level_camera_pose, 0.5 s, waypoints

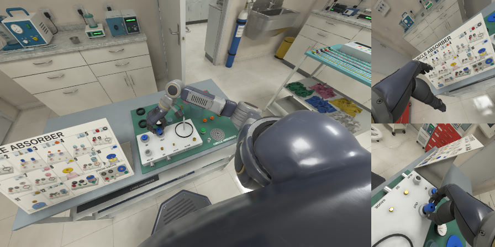R -136 530 347, 1 100 0, -91 0 -42, 21, tips 15 28 124, 24 64 125, 6 63 125, -10 43 56, -22 41 51. L -463 321 -12, 0 100 0, 50 0 -86, 96, tips 15 12 123, 21 -106 124, 4 -106 125, -13 -107 122, -28 -104 102. Base. Head -30 54. Camera 630, 0 81 59, 100 0 0
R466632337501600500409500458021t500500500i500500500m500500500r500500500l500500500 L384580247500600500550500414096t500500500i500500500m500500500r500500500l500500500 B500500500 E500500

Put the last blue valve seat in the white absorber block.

R466633337500600500409500459006t500510498i499496499m500494498
